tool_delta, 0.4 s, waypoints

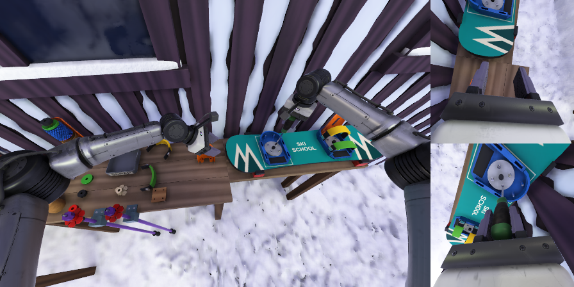R 310 441 420, 0 100 0, -77 0 63, 29. L -5 453 306, 70 71 8, 11 0 -99, 50. Base. Head -6 55. Camera 661, 0 82 57, 100 0 0

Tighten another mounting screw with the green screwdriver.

R500501502500499538472 L500500500 B500500500
